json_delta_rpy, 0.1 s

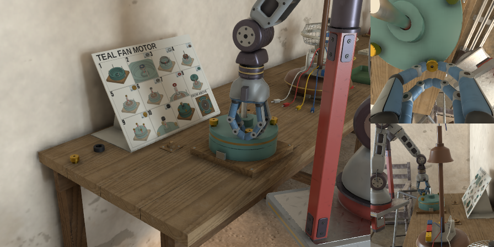R 559 208 105, 0 1 -100, -64 -77 -1, 16, tips 19 -16 146, 18 16 146, -18 5 142, -18 -5 142. Base. Camera -348 608 530, 90 -23 -38, -26 -97 0

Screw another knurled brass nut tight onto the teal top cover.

{"arm": {"position": {"x": -0.2, "y": -0.6, "z": 0.0}, "rotation": {"roll": 0.0, "pitch": 0.1, "yaw": 1.1}, "grip": 0.01, "thumb": {"thumb_x": 0.5, "thumb_y": -4.2, "thumb_z": 3.4}, "index": {"index_x": 0.0, "index_y": 4.0, "index_z": 5.0}, "middle": {"middle_x": 0.0, "middle_y": 3.5, "middle_z": 4.5}, "ring": {"ring_x": 0.0, "ring_y": -3.5, "ring_z": 4.5}}}
